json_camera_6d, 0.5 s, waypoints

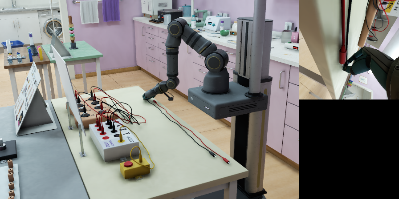R -17 -6 2044, -27 32 91, -93 16 -34, 0, tips 13 31 104, 14 51 106, 5 36 58. Base. Camera 1456, -4 -94 -34
{"arm": {"position": [-0.017, -0.006, 2.044], "rotation": [0.250, 0.934, -0.256, -0.929, 0.157, -0.335], "gripper": 0.000, "thumb": [0.013, 0.031, 0.104], "index": [0.014, 0.051, 0.106], "middle": [0.005, 0.036, 0.058]}, "base": [0.000, 0.000, 0.000]}

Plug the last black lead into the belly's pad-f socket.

{"arm": {"position": [-0.044, -0.064, 1.997], "rotation": [0.147, 0.902, -0.407, -0.965, 0.039, -0.261], "gripper": 0.000, "thumb": [0.013, 0.036, 0.102], "index": [0.014, 0.043, 0.104], "middle": [0.005, 0.036, 0.054]}, "base": [0.000, 0.000, 0.000]}
